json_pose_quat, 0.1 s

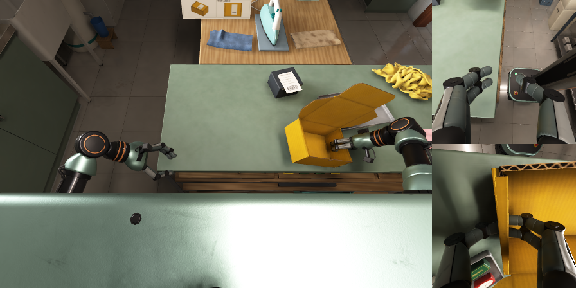R 426 -504 880, 13 42 -90, -5 91 41, 4, tips 0 -11 129, 12 10 130, -12 10 130. L 315 158 1005, 1 -71 -70, -100 -2 0, 40, tips 0 29 146, 12 -28 147, -12 -28 147. Base. Head 0 66. Camera 111 0 1628, 41 0 -91, 0 -100 0
{"right": {"position": [0.426, -0.504, 0.880], "rotation": [0.071, -0.012, 0.974, 0.214], "gripper": 0.004, "thumb": [0.000, -0.011, 0.129], "index": [0.012, 0.010, 0.130], "middle": [-0.012, 0.010, 0.130]}, "left": {"position": [0.315, 0.158, 1.005], "rotation": [0.270, 0.659, -0.646, 0.274], "gripper": 0.040, "thumb": [0.000, 0.029, 0.146], "index": [0.012, -0.028, 0.147], "middle": [-0.012, -0.028, 0.147]}, "base": [0.000, 0.000, 0.000], "head": [0.002, 1.150]}

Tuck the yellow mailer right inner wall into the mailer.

{"right": {"position": [0.424, -0.505, 0.878], "rotation": [0.071, -0.008, 0.984, 0.162], "gripper": 0.000, "thumb": [0.000, 0.006, 0.115], "index": [0.012, -0.002, 0.125], "middle": [-0.012, -0.007, 0.121]}, "left": {"thumb": [0.000, 0.030, 0.145], "middle": [-0.012, -0.028, 0.146]}, "head": [0.004, 1.150]}
